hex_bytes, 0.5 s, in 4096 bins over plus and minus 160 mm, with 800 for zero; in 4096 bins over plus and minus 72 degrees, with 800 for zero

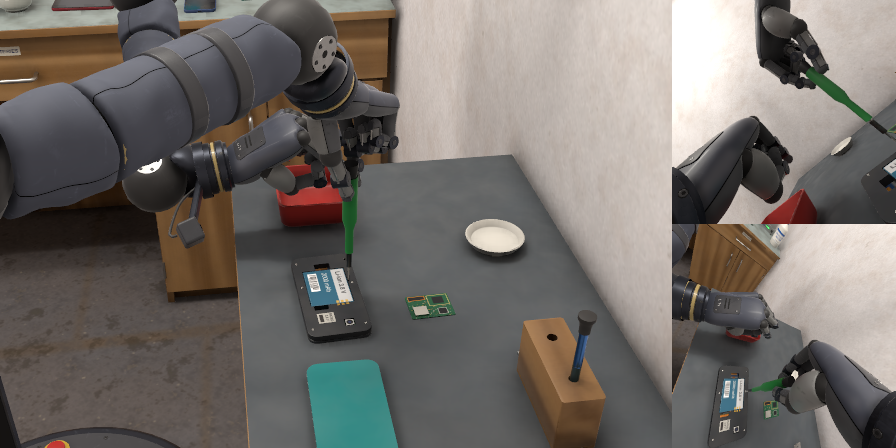R 13 467 779, 14 99 -4, 35 -2 94, 3, tips 16 34 124, 16 59 125, 6 45 63, -10 43 56, -22 42 50. L 8 526 900, 83 49 25, -51 86 2, 0, tips 21 -44 80, 18 -48 125, 6 -43 74, -10 -40 67, -22 -39 60. Base. Camera 1489, 0 56 83, 100 1 0

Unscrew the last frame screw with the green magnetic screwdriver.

7F18137FF8E17DAE1DFFF800800800800800800800800800800800800800800800800800800800800800FFF800800800800800800800800800800800800800800800800800800
